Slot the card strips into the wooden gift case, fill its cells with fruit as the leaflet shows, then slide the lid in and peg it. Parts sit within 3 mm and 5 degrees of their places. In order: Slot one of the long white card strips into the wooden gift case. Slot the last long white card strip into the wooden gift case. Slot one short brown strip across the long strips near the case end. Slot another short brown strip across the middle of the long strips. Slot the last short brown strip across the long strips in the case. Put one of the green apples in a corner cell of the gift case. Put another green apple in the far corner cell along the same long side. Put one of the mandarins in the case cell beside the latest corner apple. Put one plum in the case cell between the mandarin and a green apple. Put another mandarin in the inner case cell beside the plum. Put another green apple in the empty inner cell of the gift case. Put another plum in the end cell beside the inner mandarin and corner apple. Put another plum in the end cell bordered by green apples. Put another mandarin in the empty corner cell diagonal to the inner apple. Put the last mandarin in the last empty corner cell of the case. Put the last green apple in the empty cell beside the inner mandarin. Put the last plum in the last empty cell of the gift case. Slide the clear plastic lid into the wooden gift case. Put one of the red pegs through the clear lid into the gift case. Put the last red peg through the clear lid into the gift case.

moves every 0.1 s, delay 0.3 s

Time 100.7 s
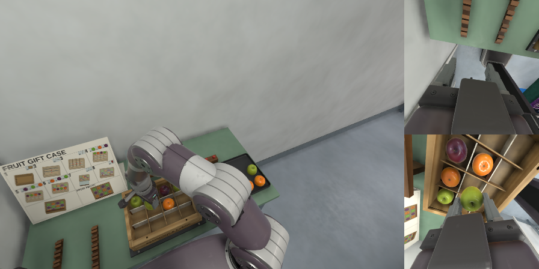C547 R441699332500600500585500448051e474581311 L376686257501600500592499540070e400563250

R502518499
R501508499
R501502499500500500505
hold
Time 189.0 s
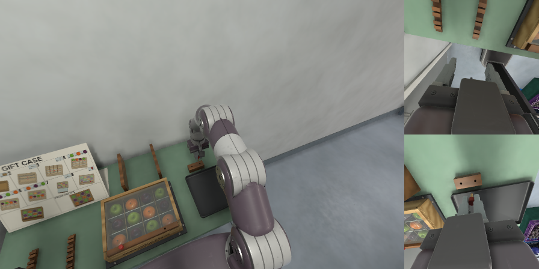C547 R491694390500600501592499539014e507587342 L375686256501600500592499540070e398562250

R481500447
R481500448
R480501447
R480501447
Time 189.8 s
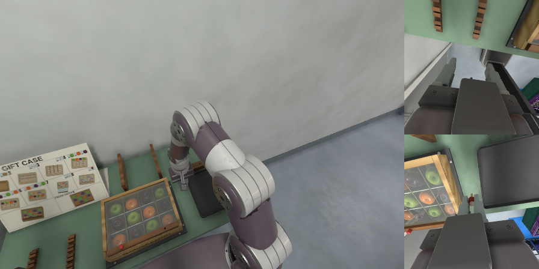C547 R475692348501600501592499539014e494572322 L375686257501600500592499540070e398562250

R481501449
R481501450
R485501458
R489500469
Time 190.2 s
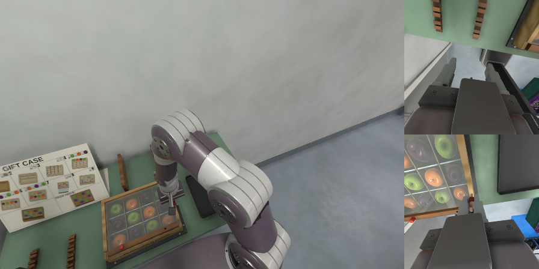C547 R466694327501600501592499539014e485570311 L375687257501600499592499540070e398563250

R495500483
R499500493
hold
hold
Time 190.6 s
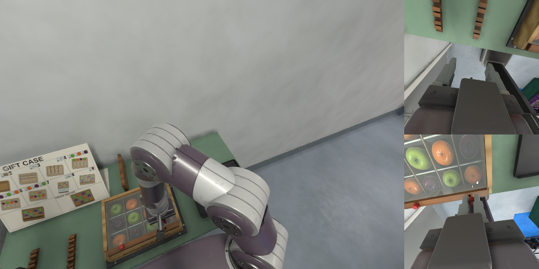C547 R459694310500600501592499539014e479569301 L376687257501600500592499540070e398563251

R501503499
R501507499
R501508499
R501507499
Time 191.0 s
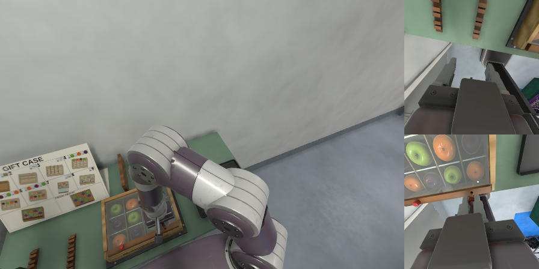C547 R459694308500600500592500539014e479570299 L376687257501600500592499540070e398563250

R501505499
R501504500
R501502500
hold
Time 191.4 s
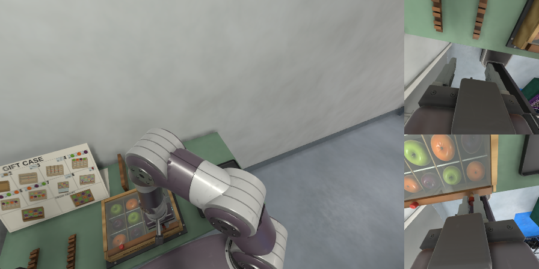C547 R459697308500600500592500539014e477572300 L376687257501600500592499540070e398563250

hold
hold
hold
hold
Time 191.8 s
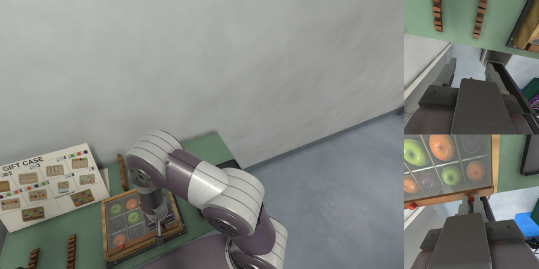C547 R459698308500600500592500539014e476573300 L376687257501600500592499540070e398563250

R502500501
hold
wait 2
R501505500
R501511500
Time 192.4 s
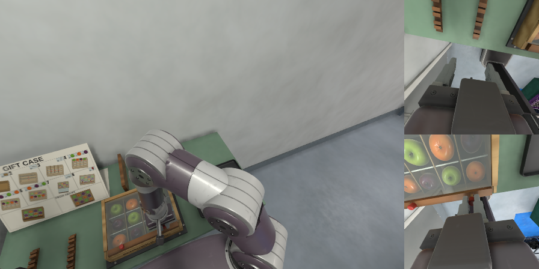C547 R459699308500600500592500539014e476573301 L376687257501600500592499540070e398563250

R501513500
R500510500
R501508500
R501504501500500501514
R501502501
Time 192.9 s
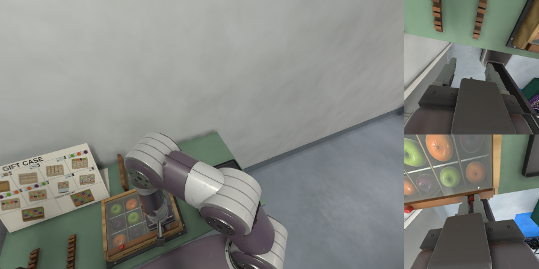C547 R459702308500600500592500539014e475576301 L376687257501600500592499540070e398563250

hold
hold
R501497499
R502488499
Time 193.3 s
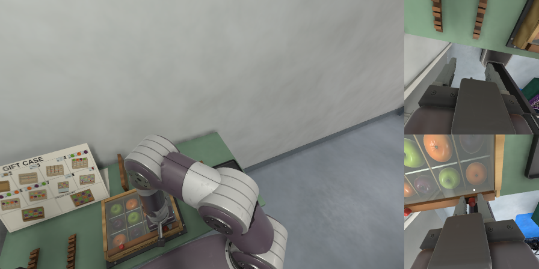C547 R459705309500600500592501539028e474579302 L376687257501600500592499540070e398563250

R503477500500500500507
R513469506
R523468513500500500510
R534474518
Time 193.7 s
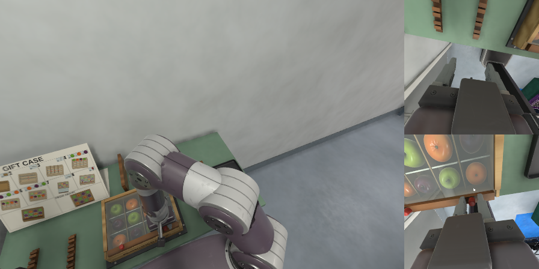C547 R459703308500600500592501539028e475577301 L376687257501600500592499540070e398563250

R541481522500500499510
R544485524
R544485524501500499510
R543485524
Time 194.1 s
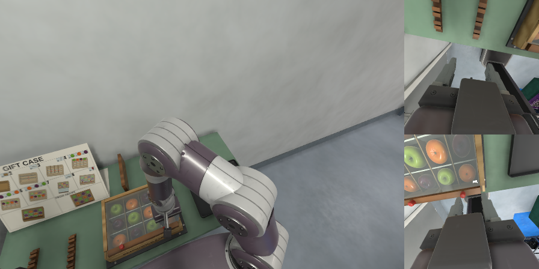C547 R467691313499600500592501539045e485566303 L376687257501600500592499540070e398563250

R542486523501500499505
R535489519
R526492513500500499500
R515495507
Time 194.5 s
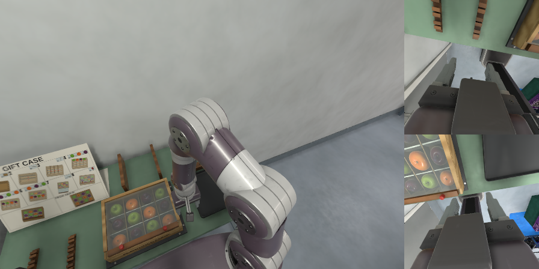C547 R484684323499600500592501539065e499560309 L375687257501600500592499540070e398563250

hold
hold
hold
hold
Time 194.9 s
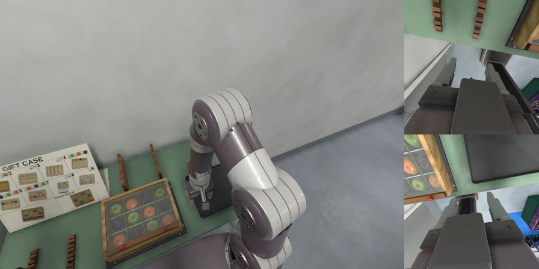C547 R495681329499600500592501539070e507557311 L375687257501600500592499540070e398563250

hold
hold
hold
hold
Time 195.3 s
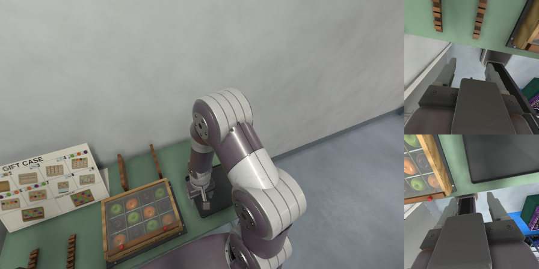C547 R495681329500600500592500539070e507557311 L375687257501600500592499540070e398563250

hold
hold
hold
hold
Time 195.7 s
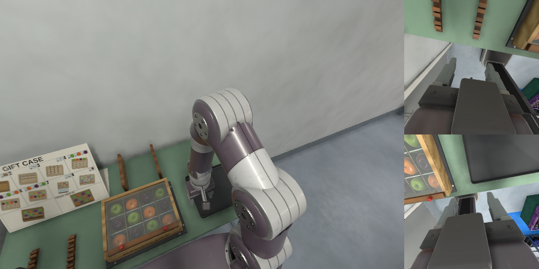C547 R495681329500600500592500539070e507557311 L375687257501600500592499540070e398563250

hold
hold
hold
hold
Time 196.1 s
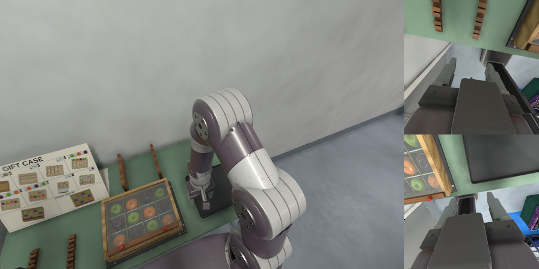C547 R495681329500600500592500539070e507557311 L375687257501600500592499540070e398563250

done
